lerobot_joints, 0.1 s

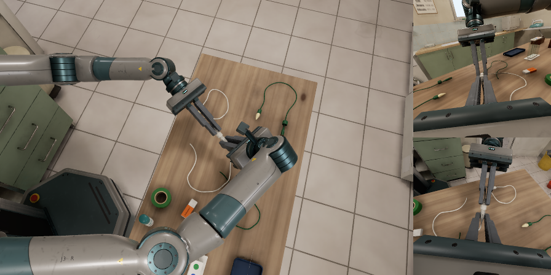R joints 77 35 -73 49 -67 89 -88, 745 -267 895, -11 59 -80, 99 17 -1, 15. L joints 53 3 -48 64 -87 47 -57, 737 -216 904, 17 -94 -29, -98 -17 0, 9. Torso joints 669. Camera 514 -514 1742, 20 32 -92, 84 -55 0
{"right_j1.pos": 77.4, "right_j2.pos": 35.0, "right_j3.pos": -73.0, "right_j4.pos": 49.0, "right_j5.pos": -67.5, "right_j6.pos": 88.8, "right_j7.pos": -87.7, "right_grip.pos": 12, "left_j1.pos": 52.7, "left_j2.pos": 2.8, "left_j3.pos": -48.3, "left_j4.pos": 64.4, "left_j5.pos": -87.1, "left_j6.pos": 47.0, "left_j7.pos": -56.6, "left_grip.pos": 7, "t1.pos": 668.9}

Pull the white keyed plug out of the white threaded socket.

{"right_j1.pos": 77.4, "right_j2.pos": 35.0, "right_j3.pos": -73.0, "right_j4.pos": 49.0, "right_j5.pos": -67.5, "right_j6.pos": 88.8, "right_j7.pos": -87.7, "right_grip.pos": 0, "left_j1.pos": 52.7, "left_j2.pos": 3.2, "left_j3.pos": -48.3, "left_j4.pos": 64.8, "left_j5.pos": -87.0, "left_j6.pos": 47.2, "left_j7.pos": -56.3, "left_grip.pos": 0, "t1.pos": 668.9}
